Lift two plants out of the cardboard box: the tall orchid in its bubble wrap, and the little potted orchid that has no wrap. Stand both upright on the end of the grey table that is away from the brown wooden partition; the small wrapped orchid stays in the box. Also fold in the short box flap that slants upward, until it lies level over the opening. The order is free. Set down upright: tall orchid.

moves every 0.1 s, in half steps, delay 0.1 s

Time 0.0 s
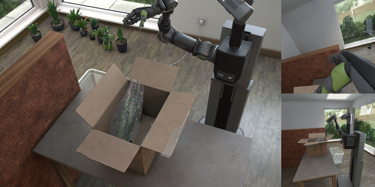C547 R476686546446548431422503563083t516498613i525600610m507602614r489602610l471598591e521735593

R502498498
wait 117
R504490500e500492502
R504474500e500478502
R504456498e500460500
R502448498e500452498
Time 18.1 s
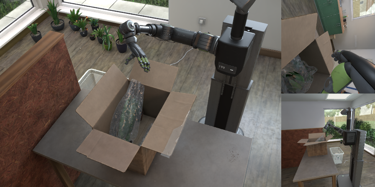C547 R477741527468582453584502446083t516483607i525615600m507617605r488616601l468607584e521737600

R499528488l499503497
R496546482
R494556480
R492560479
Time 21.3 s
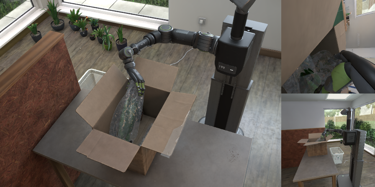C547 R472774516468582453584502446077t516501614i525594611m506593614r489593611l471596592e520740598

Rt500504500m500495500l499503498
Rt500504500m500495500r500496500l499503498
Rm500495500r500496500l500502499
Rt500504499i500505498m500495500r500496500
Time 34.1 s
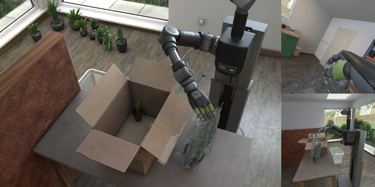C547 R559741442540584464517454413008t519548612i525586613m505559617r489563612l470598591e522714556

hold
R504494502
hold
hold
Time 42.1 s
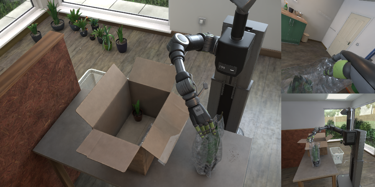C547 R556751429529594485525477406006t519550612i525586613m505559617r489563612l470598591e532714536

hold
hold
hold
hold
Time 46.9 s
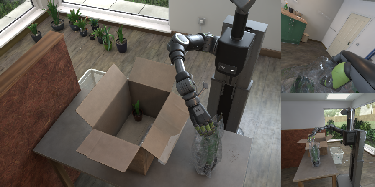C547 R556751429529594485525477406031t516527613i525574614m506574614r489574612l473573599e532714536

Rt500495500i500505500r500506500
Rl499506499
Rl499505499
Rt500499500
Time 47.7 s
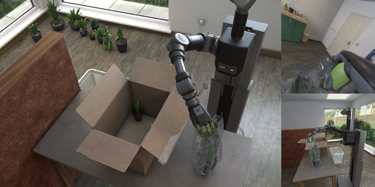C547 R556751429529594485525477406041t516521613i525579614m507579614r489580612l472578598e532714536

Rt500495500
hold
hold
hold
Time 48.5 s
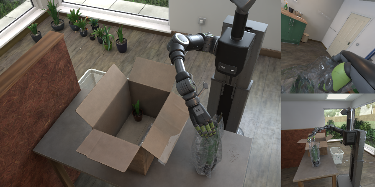C547 R556751429529594485525477406053t516515613i525585613m507585614r489586612l473582597e532714536

Rm500502500l499505498
hold
hold
hold
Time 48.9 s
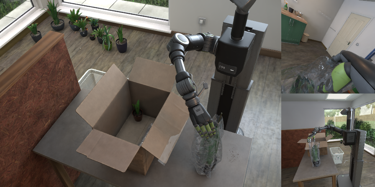C547 R556751429529594485525477406060t516511613i525585613m507589614r489589612l472585596e532714536

Rt501501500i500503500
Rt501495500i500508498m500505500r500505500l500506498
hold
Ri500505499l499506498
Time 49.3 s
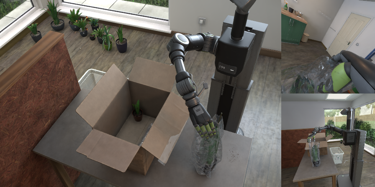C547 R556751429529594485525477406063t516510613i525588613m507590614r489591612l472587596e532714536

Rt500498500
Rt500505500i500508498m500499500r500499500l500501500
Rt500513500i500503499m500496500r500497500l500499501
Rt500516499i500499500m500495500
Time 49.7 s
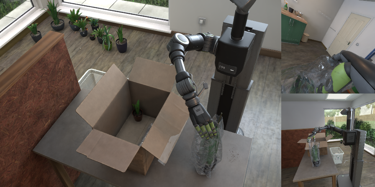C547 R556751429529594485525477406071t516507613i525595611m507594614r489594612l471592594e532714536

Rt500508499i500498500l500498501
Rt500502500i500499500m500497500r500497500l500498501
Rr500497500l500497501
Rt500497500m500499500r500499500l500499500
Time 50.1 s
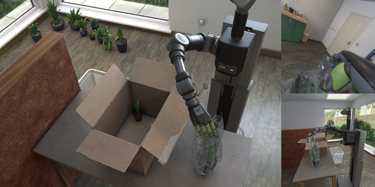C547 R556751429529594485525477406056t516520613i525595611m507589614r489591612l471590595e532714536

Rt500491501i500501500m500505500r500503500l500503499
Rt500485500i500502500m500510500r500509500l500506497
Rt500485500i500502500m500510500r500506500l500506497
Rl500504498
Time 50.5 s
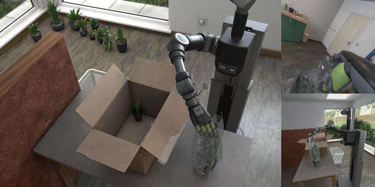C547 R556751429529594485525477406067t516511614i525597611m507593615r489594612l471592594e532714536

Rr500502499
hold
Rm500501500
Rt500495499i500505498m500506499r500509497l499504498
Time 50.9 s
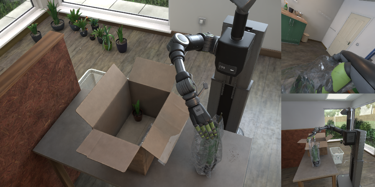C547 R556751429529594485525477406080t516501613i525598611m507599614r489595612l471595592e532714536

Rt500495499
Rr500506498
Rr500503499
hold
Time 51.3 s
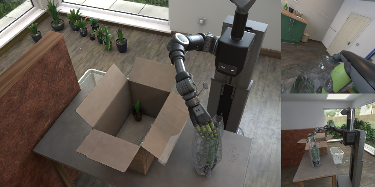C547 R556751429529594485525477406083t516497613i525600610m507604614r489603609l470599590e532714536

hold
hold
hold
hold
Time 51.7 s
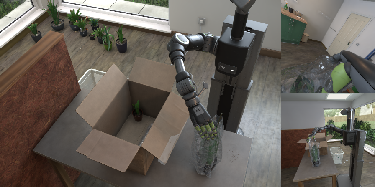C547 R556751429529594485525477406083t516496612i525600610m507604613r489604609l470599590e532714536

hold
hold
hold
hold
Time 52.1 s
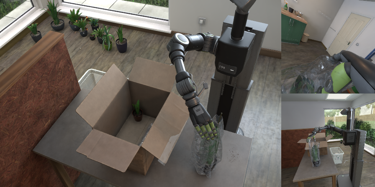C547 R556751429529594485525477406083t516496612i525600610m507604613r489604609l470599590e532714536

hold
hold
hold
hold
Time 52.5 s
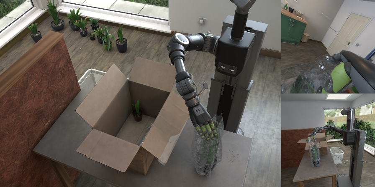C547 R556751429529594485525477406083t516496612i525600610m507604613r489604609l470599590e532714536

hold
hold
hold
hold
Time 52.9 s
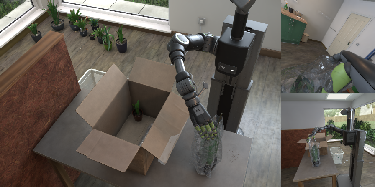C547 R556751429529594485525477406083t516496612i525600610m507604613r489604609l470599590e532714536

hold
hold
hold
hold
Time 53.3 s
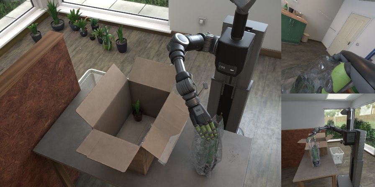C547 R556751429529594485525477406083t516496612i525600610m507604613r489604609l470599590e532714536

hold
hold
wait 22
Rt500501501i500501500m500497501r500499500l500499500
Rt500497498i500505497m500503498r500502498l500503498
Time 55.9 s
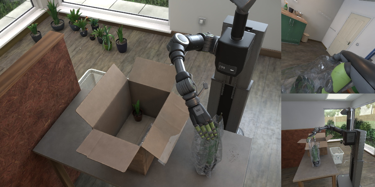C547 R556751429529594485525477406083t516496612i525600610m507604613r489604609l470599590e532714536

Rt500495497i500507496m500505497r500507496l499505496
Rr500505497
hold
Rl499503498
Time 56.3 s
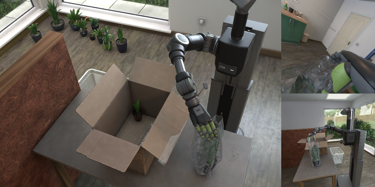C547 R556751429529594485525477406083t516492610i525606606m507608611r489609606l470602588e532714536

hold
hold
R500490500t500497498i500502498m500503498r500503499l500502498
R496480498t500491497i500508494m500508494r500508495l499506495
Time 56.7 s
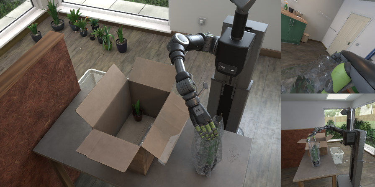C547 R556751429529595485525477406083t516491610i525607606m507609611r489609606l469604586e532714536

R492472497
R492472497r500505496
R492474497l499503497
R492476497
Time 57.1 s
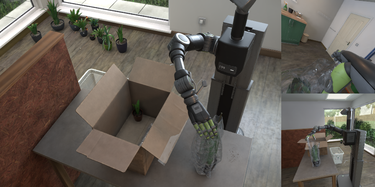C547 R554746429529594485525477406083t516483607i525615600m507616605r489616601l468609582e533713536

R490478497
R490478497
R489480495
R487480495
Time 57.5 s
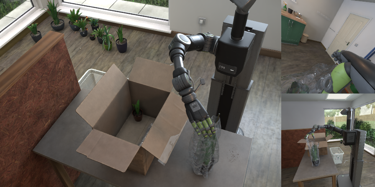C547 R551742428529594485525477406083t516483607i525615600m507617605r488617600l468610581e534713535

R483482494
R481482494
R479482492
R479484492e512516477
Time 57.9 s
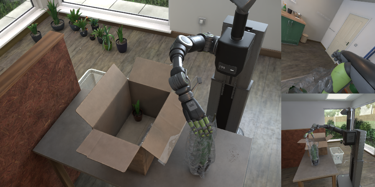C547 R548739426529595485525477406083t516483607i525615600m507617605r488617600l468610581e536714532

R479486492e512522475
R477488490e519522470
R475486490e533518465
R479488494e537514464
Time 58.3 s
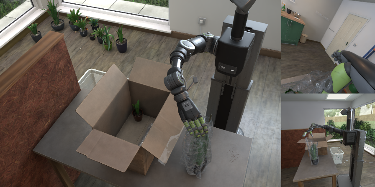C547 R542736424529594485525477406083t516483607i525615600m507617605r488617600l468610581e539718527

R490492497e526512475
hold
hold
hold
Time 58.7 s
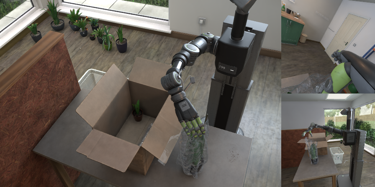C547 R540735423529594485525477406083t516483607i525615600m507617605r488617600l468610581e544720522

hold
hold
hold
hold
